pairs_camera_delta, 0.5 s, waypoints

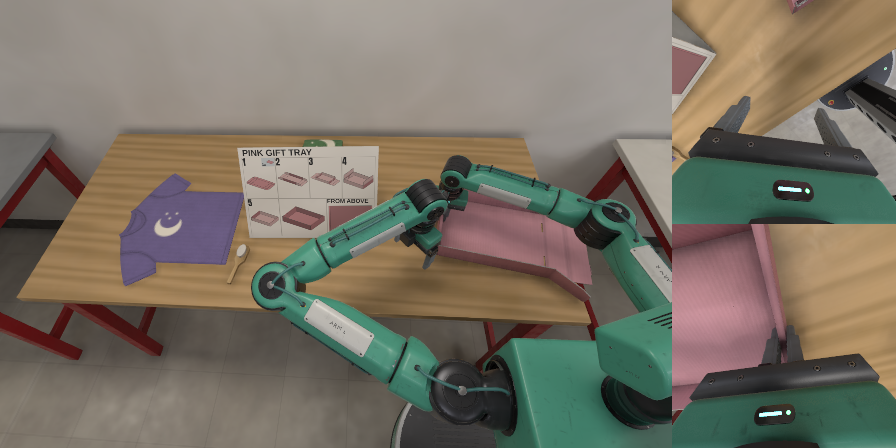R 343 -24 1148, 4 58 81, -96 -19 19, 9. L 202 70 932, 3 59 81, 60 63 -48, 96. Base. Camera 1777, -4 -58 -81

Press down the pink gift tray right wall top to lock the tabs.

R: position x=-5 y=+27 z=-19 rotation rx=-0.8 ry=-6.6 rz=-9.7 grip=-2 | L: position x=+0 y=+0 z=+0 rotation rx=+0.2 ry=+0.5 rz=+0.5 | base forward=+0 left=+0 turn_left=+0.0
